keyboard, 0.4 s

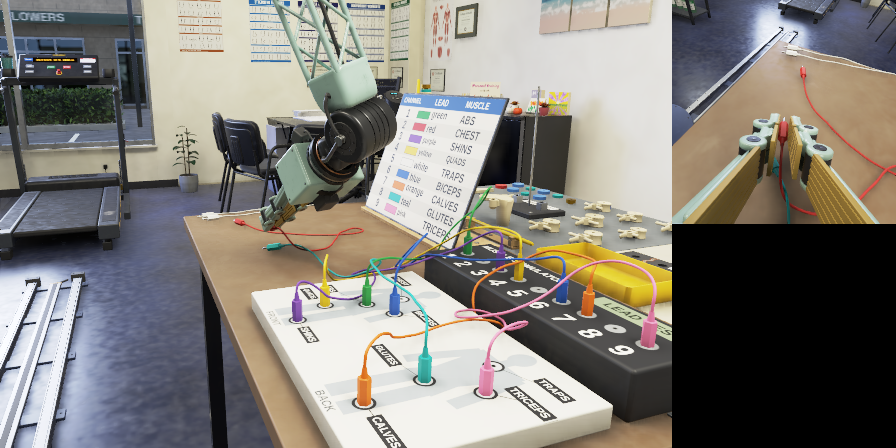R -126 275 1095, -49 58 65, 80 -1 60, 12. Base. Camera 1117, 0 25 97, 100 0 0

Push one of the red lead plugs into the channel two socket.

> d26 r75 s17 k2 q8 l10 x12
